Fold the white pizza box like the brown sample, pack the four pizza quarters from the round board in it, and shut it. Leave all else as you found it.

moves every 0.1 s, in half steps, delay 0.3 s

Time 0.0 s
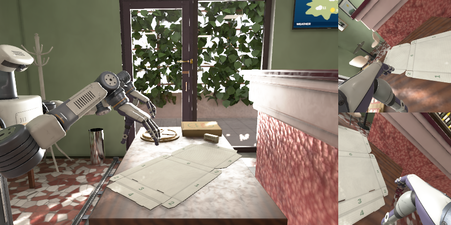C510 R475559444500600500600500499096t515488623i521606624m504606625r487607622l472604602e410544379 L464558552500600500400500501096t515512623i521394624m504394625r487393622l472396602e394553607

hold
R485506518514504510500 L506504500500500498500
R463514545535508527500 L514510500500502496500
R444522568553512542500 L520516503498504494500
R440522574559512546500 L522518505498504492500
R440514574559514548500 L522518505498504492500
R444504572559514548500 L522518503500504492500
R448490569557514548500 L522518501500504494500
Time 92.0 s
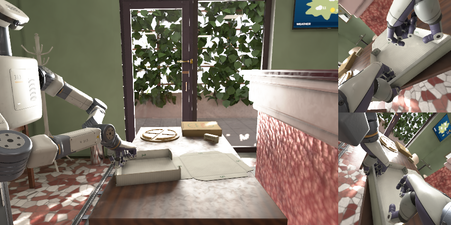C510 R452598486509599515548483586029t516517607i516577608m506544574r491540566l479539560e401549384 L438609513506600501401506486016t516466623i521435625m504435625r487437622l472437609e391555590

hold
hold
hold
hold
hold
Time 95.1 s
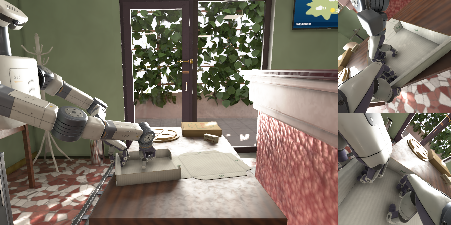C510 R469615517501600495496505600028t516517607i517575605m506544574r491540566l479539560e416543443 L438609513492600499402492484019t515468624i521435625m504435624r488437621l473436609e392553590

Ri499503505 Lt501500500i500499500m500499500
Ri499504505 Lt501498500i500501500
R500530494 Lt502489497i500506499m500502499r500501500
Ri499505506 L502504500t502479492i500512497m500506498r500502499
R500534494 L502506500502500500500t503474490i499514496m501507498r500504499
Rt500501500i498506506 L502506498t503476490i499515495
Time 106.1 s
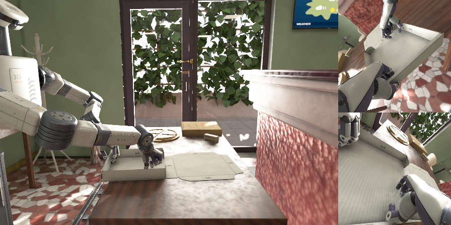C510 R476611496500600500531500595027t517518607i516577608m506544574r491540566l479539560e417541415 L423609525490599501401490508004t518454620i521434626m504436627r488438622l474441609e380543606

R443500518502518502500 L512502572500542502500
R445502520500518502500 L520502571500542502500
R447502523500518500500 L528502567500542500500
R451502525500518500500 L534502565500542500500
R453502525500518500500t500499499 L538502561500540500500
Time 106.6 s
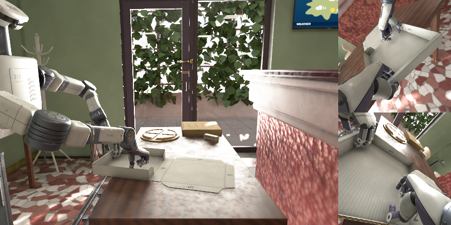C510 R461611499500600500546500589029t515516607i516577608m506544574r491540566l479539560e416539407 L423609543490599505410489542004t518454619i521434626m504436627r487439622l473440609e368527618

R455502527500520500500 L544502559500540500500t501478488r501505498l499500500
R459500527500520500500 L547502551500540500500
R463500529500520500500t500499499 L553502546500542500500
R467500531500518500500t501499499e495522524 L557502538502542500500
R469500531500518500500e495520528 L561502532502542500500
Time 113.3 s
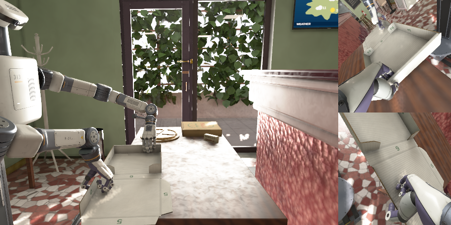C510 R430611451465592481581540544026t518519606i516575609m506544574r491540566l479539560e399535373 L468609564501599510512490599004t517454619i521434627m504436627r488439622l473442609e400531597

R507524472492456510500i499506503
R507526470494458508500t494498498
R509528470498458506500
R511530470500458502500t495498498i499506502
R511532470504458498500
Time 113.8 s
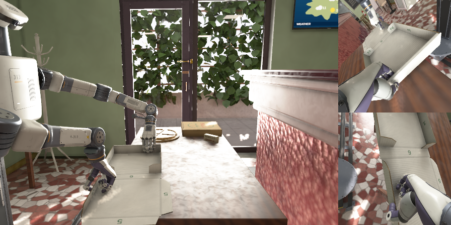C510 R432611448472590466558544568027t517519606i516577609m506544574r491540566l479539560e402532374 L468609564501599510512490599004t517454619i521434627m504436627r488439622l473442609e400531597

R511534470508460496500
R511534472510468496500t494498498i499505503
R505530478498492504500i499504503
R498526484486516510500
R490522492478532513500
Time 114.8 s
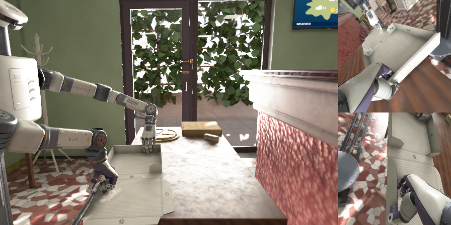C510 R433611446478591465547542578029t512517606i516578607m506544574r491540566l479539560e401531373 L468609564501599510512489599004t517454619i521434627m504436627r488439622l473442609e400531597

R484522498494542504500t502499498i500502503
R484522500500540496500
R482520497504538490500t502498499
R482516499506536486500
R484512502509532482500
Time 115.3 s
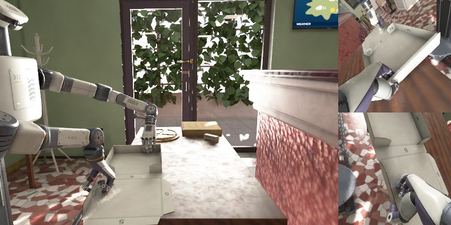C510 R431611448467591474571542557028t515517606i516577608m506544574r491540566l479539560e401532373 L468609564501599510512490599004t517454619i521434627m504436627r488439622l473442609e400531597

R486502502511528478500t500500499i499502502
R488472502509520482500t500500499i499501501
R494440502504510488500t501500500i499500499
R500436496504498492500t500499500i500498498
R504458484506488494500i501498498 Li500517495m500506498l499501500
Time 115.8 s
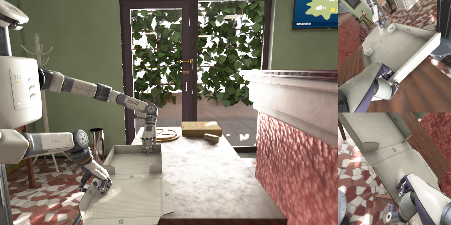C510 R428612450476597490588526540029t516517607i516579610m506544574r491540566l479539560e393537368 L468609564501599510512489599004t517454619i521434627m504436627r488439622l473442609e400531597

R509484468510478494500
R511498460514468492500i500499499e453464455
R511506454516464490500
R511506452518462489500 Ll500499500
R511508452518462489500
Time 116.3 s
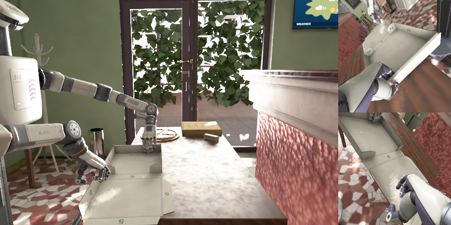C510 R429601446485599496587515546029t516517607i516577608m506544574r491540566l479539560e388532361 L468609564501599511512489599004t517454619i521434627m504436627r488439622l472443609e400531597

R513508452518464489500
R513506458516466490500 Ll501501500
R513504460514468490500
R511504462512470490500
R511506462512472490500
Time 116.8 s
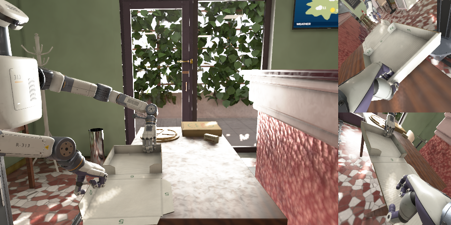C510 R432603435494600508569499573028t516517607i516577608m506544574r491540566l479539560e376523352 L468609564501599511512489599004t517454619i521434627m504436627r488439622l472442609e400531597

R511508462514470490500
R513506460516466490500
R513506456518464491500
R513506454518462489500
R513506454518462489500
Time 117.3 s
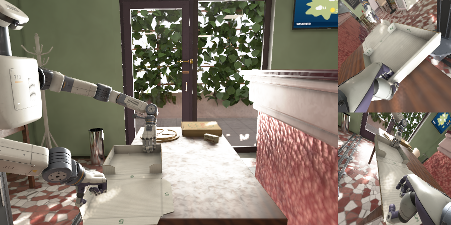C510 R435604426499598518548485586028t516517607i516577608m506544574r491540566l479539560e372522350 L468609564501599511512489599004t517454619i521434627m504436627r488439622l473442609e400531597

R515506454518462487500
R515506454518462489500
R515508454518462489500
R515506456516464488500
R511506470510474492500
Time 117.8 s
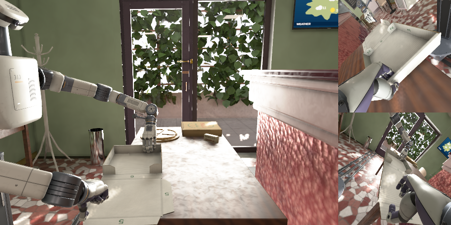C510 R439605415500594533517467593028t516517607i516577608m506544574r491540566l479539560e371529351 L468609564501599511512489599004t517454619i521434627m504436627r488439622l473442609e400531597

R504502486
hold
hold
hold
R508500502
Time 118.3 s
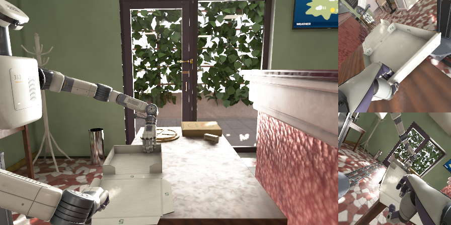C510 R441606408498591542495458591028t516517607i516577608m506544574r491540566l479539560e377535356 L468609564501599511512489599004t517454619i521434627m504436627r488439622l473442609e400531597

R514506502498498500500
R514540504
R506572504
R500568512
R499538520
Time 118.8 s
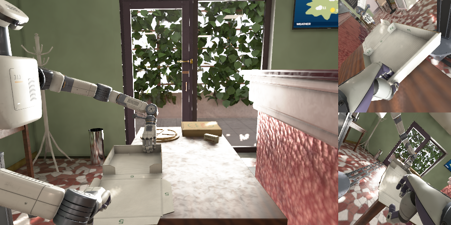C510 R443606408498591541494459591028t516517607i516577608m506544574r491540566l479539560e378536357 L468609564501599511512489599004t517454619i521434627m504436627r488439622l473442609e400531597

R499512536
R499502548498500500500
R499500542486498500500
R501500526472496497500
R502500510462494497500i500501501
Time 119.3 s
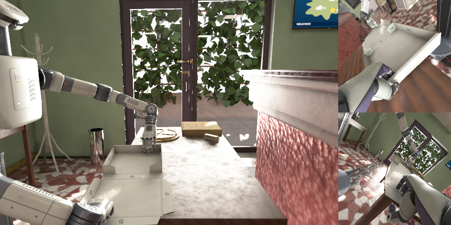C510 R443617413497591541494459591028t516517607i516576607m506544574r491540566l479539560e382542362 L468609564501599511512489599004t517454619i521434627m504436627r488439622l473442609e400531597

R502504504460494497500t500501500
R502506502456496497500
R500506500454500497500i499502504
R500508498454502497500
R498510498454506497500i499503506
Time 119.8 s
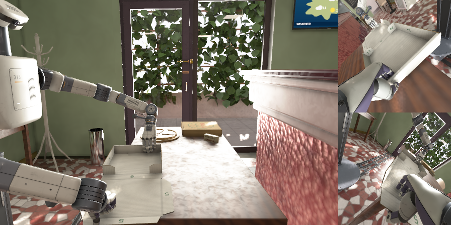C510 R443616417498598518490482598029t517516607i517576605m506544574r491540566l479539560e383538361 L468609564501599511512489599004t517454620i521434627m504436626r488439622l473442609e400531597

R498510496452506497500t498502498
R498512496452504497500t498503497i498505507
R504512496456492497500
R508512494460480497500t500503496i498507508
R512514494468468495500i498508508
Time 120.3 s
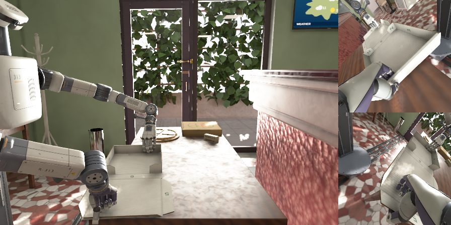C510 R443614417501599484493516598028t516516608i517574604m506544574r491540566l479539560e387530360 L468609564501599510512489599004t517454620i521434627m504436627r488439622l473442609e400531597

R514516494474460495500i498509508
R516520496478458497500t498501497
R518520497478458497500i498510506
R518522499480458495500t497500498e533496529
R520522499482458493500i498511504
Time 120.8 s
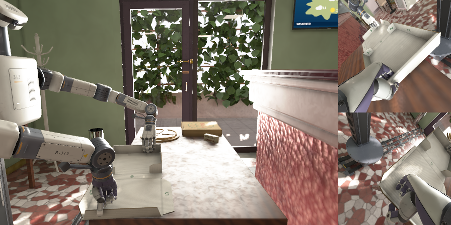C510 R445612417511594466477535591026t518518606i516574607m506544574r491540566l479539560e393527364 L468609564501599511512489599004t517454620i521434627m504436627r488439622l473442609e400531597

R520522501484458494500t496499498
R520522503486456496500t496499499
R518524505488456496500t496498499
R518524505490456496500i498510503
R516526506494456498500
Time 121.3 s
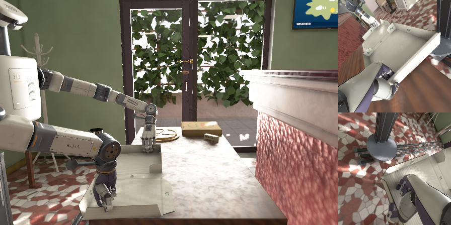C510 R449611419528590465447545572026t517519606i516576609m506544574r491540566l479539560e398526368 L468609564501599511512489599004t517454620i521434627m504436626r488439622l473442609e400531597

R516528506496456502500
R516530506498458506500
R516532506500458508500
R516534508502460512500t496499499i498510503
R514534508504466514500i498510503
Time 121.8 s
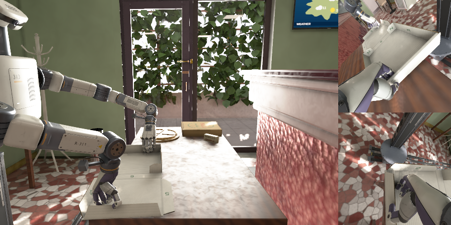C510 R452611422538590478424544548028t516517606i516576609m506544574r491540566l479539560e402526372 L468609564501599511512489599004t517454620i521434627m504436626r488439622l473442609e400531597

R510530502500490504500e513506518
R504524496494514490500
R498520490491530480500t498498499
R496520490491534480500t499498499
R494522488492538484500t500499499
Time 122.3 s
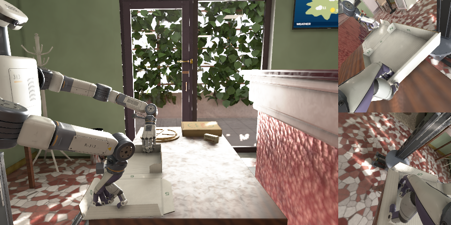C510 R453612424533594488412535531028t514518606i516577607m506544574r491540566l479539560e406527377 L468609564501599511512489599004t517454620i521434627m504436626r488439622l473443609e400531597

R494524488492538490500t501499499
R494524486494540492500
R494524486494540494500t501500498i498508503
R494524486496540496500
R492524486500538500500t501500498
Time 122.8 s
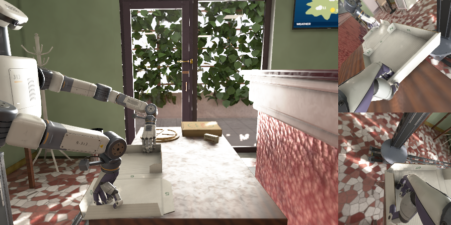C510 R452611421536589473428545553029t514516607i516577608m506544574r491540566l479539560e402525372 L468609564501599511512489599004t517454620i521434627m504436626r488439622l473443609e400531597

R494522484504538504500t501499499
R492520484508536506500
R492518484514534508500e484504486
R492514484520530511500e480506483
R490512486522526513500
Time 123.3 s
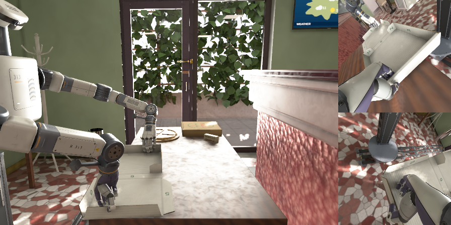C510 R450611419524591467447541574028t516518606i516577608m506544574r491540566l479539560e399526369 L468609564501599511512489599004t517454620i521434627m504436626r488439622l473443609e400531597

R490510488522522513500t500499500 Lm500505499r500503499l500501499
R492508492514514508500i499505501
R496506496i499504501
R498506500500502500500i500502500
Ri500501500
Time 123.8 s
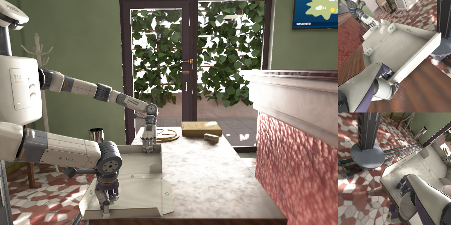C510 R447612417508598480463521590030t516517606i515580610m506544574r491540566l479539560e394528365 L468609564501599511512489599004t517454620i521434627m503436627r488439622l472443609e400531597

Ri500501500
Ri499500500
Ri500499500 Le494520498
Le490534496
Ri500499500 Le488540494
Ri500498499 Le486540492
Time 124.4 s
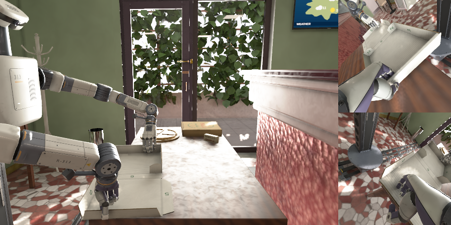C510 R447613417508598481464520591030t516517607i515580609m506544574r491540566l479539560e393529365 L468609564501599511512489599004t517454620i521434627m503436627r488439622l472443609e400531597

Le490540488
Ri500498499 Le490540486
Le492538484
Ri500499500 Lt499479488r500504499l501500500e493538482
Le495538480
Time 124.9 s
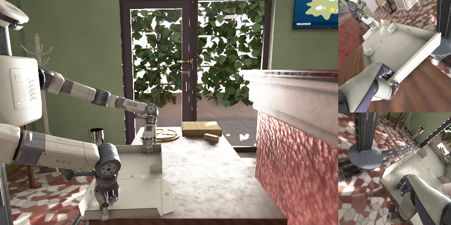C510 R447613416508598481464521591029t516517607i516578608m506544574r491540566l479539560e393529365 L468609564501599510512490599004t517454620i521434627m503436627r488439622l472443609e397540595

Le495538476
Le497536474
Le497534472
hold
hold
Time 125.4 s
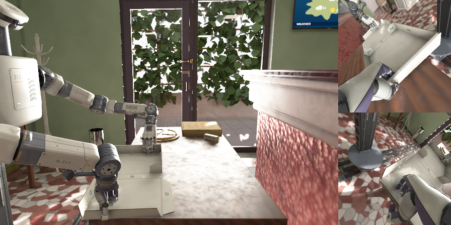C510 R447613416508598481464521591028t516517607i516577608m506544574r491540566l479539560e393529365 L468609564501599510512490599004t517454620i521434627m503436627r488439622l473442609e395549591

Lm501506498r501505498
hold
R500500500
hold
R500472500
R500426500
R500406500 L490502506500490500500
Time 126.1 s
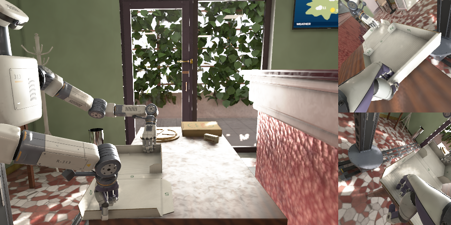C510 R447613416508598481464521591028t516517607i516577608m506544574r491540566l479539560e393529365 L468609564501599510512489599004t517454620i521434627m504436627r488439622l473442609e395554587

R500416500 L472500517500474500500
R500438500500504502500 L457500525502462500500
R502446498498510502500e494474490 L453500529502460500500
R506454496498518500500e494472490 L453500525500460500500
R508464492498528500500 L451500521500460500500
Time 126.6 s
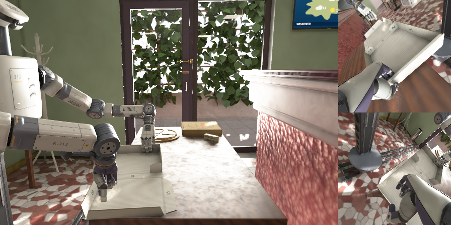C510 R447597416508598481464521591028t516517607i516577608m506544574r491540566l479539560e391523361 L465609566500599510501490599004t517455620i521435627m504436627r488439622l473442609e391555590

R510470490498534498500 L450498517500460502500
R510470492500536498500 L446500516500460502500
R512466492502536496500 L446500514500460500500
R514464494504536496500 L446500510502460500500
R514462494506536496500 L446500506502460500500
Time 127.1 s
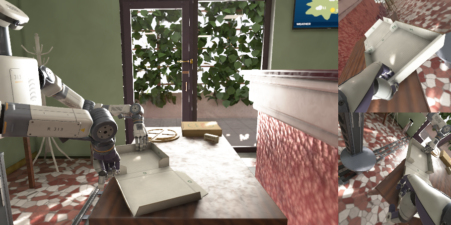C510 R449587415504597478484522596028t516517607i516577608m506544574r491540566l479539560e389517358 L453608571496599510468489594004t517455620i521435627m504436627r488439622l473441609e372557602

R514462494508534496500 L446500502500462500500
R516460494508534496500 L444500498500462500500t501478488i499515496l501500500
R518458495508534494500 L444500494500460502500
R516456494508534494500 L446500488500460502500
R516456492510534496500 L448500485500458500500e444484510
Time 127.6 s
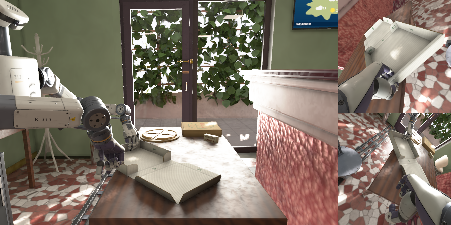C510 R452577413501598482514518597028t516517607i516577608m506544574r491540566l479539560e384514355 L439608573494599509439489579004t517455620i521435627m504436627r488439622l473441609e354553611

R518456491510536496500 L451500479500458500500e444496502
R518456489512534494500 L453500475500456500500m500506497l499500500e448510493
R518454489512534494500 L457502471500458502500e452524483
R520454487512534494500 L461502467500456502500
R520452487512534494500 L465502463500456502500
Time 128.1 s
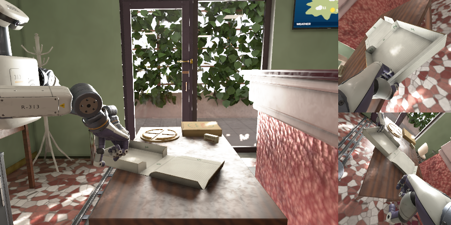C510 R456566412500599490543509590028t516517607i516577608m506544574r491540566l479539560e379512352 L426608569491599506416489553004t516455620i521435627m504436627r488438622l473441609e338548615

R520452485512532494500 L471500459502456500500
R520452485514532494500 L477500457502458500500
R521452483514532494500e484486492 L481500455500456500500
R516462486510526496500e486486494 L489500466500466502500
L495500482
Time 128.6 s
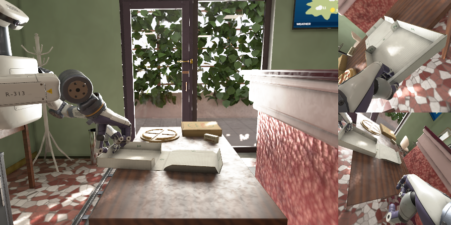C510 R461555409504600500567497574028t516517607i516577608m506544574r491540566l479539560e374509349 L417608560490599503403489520004t516455620i521435627m504436626r488438622l472440609e328557607

hold
L500502502500500500500t502478487m500505498r500505498l500502500
R500500500
L500500500
hold
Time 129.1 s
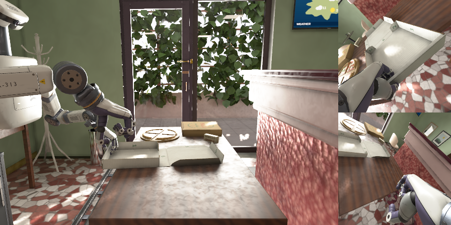C510 R464549407506600506577492563028t516517607i516577608m506544574r491540566l479539560e372507348 L415608554489599501401489502004t516455620i521435627m504436626r488438622l472440609e326567598

Lt501479489i500514496l501502499
L500500500t500490495i500507498m500502499r500502499l500501500
Lt500501500i500499500m500499500r500499500l500499500
Lt500502500i500498500m500498500r500497500l500497500
Lt500504500i500496500m500496500r500496500l500495500
Lt499515502i500490499m500490499r500489500l500489500
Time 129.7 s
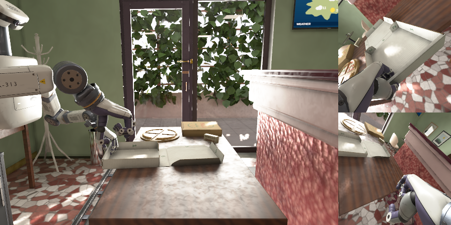C510 R464548407506600505577492564028t516517607i516577608m506544574r491540566l479539560e372507348 L415608554490599501401489502005t516455620i521434627m503435627r487438622l472441609e326567598

Lt499519503i500492498m500493499r500492500
Li500497499m501497499l500491500
Lt499508502i500502500
Lt500504501i500503500l500497500
Lt500502501m500501500
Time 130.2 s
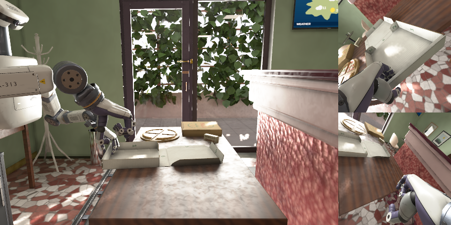C510 R464548407506600505577492564028t516517607i516577608m506544574r491540566l479539560e372507348 L415608554489599501401489502031t516472623i521425626m503426626r487428622l472430609e326567598

L500486500500500506500
L502462500500500514500
L504440500501500520500
L506434500501500524500
L512428510501492518500
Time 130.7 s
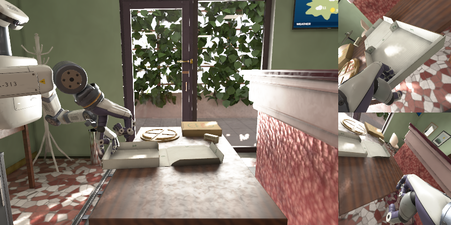C510 R464548407506600505577492564028t516517607i516577608m506544574r491540566l479539560e372507348 L415607554487599500401487502035t515478624i521428626m504428625r487427622l473426609e326567598

L521416529502478506500
L524420555502466496500
L522436579502462492500
L517456597504462492500
L515470604504464494500
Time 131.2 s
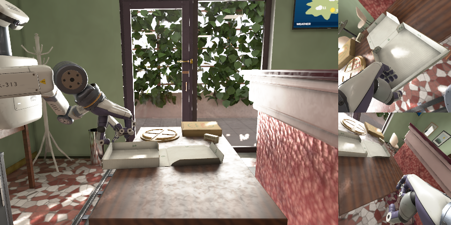C510 R464549407506600505577492564028t516517607i516577608m506544574r491540566l479539560e372507348 L418588557475597499403475492035t515478624i521428625m504428625r487427622l473426609e342566602

L513478606504464494500
L513482608504464494500
L513480608504464492500
L513480608504464492500
L511480606504464494500
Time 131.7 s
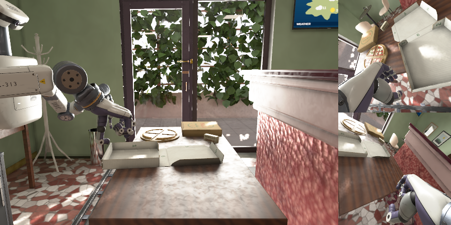C510 R464548407506600505577492564028t516517607i516577608m506544574r491540566l479539560e372507348 L422579581482598495410482462035t515478624i521428625m504428625r487427622l473426609e339561605

L511480606504464494500
L513480606504466492500
L513480604504466492500
L510486580504474494500
L505492542504486498500
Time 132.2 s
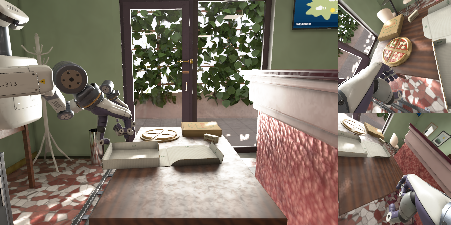C510 R464548407506600505577492564028t516517607i516577608m506544574r491540566l479539560e372507348 L425574608490599493425488435035t515478624i521428625m504428625r487427622l473426609e337559607

L502498510502496500500
hold
hold
hold
hold
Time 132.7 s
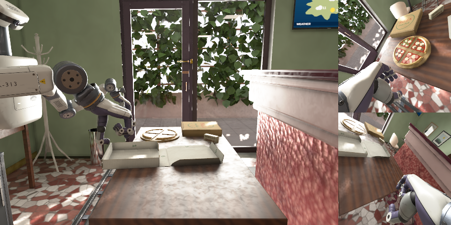C510 R464548407506600505577492564028t516517607i516577608m506544574r491540566l479539560e372507348 L427572622494600494435491424035t515478624i521428625m504428625r487427622l473426609e339558608

Le492484512
Le481458529
Le473436539
Le475428539
Le479424537
Le483428534
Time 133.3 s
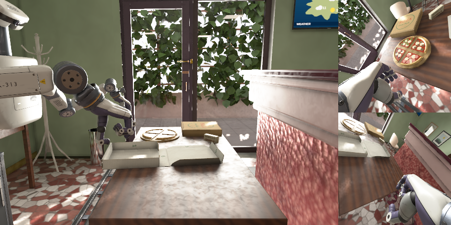C510 R464549407506600505577492564028t516517607i516577608m506544574r491540566l479539560e372507348 L427572621494600494435491424035t515478624i521428625m504428625r487427622l473426609e337554611

L500500500e487430528
Le491434522
Le491434520
Le496442516
Le498452512
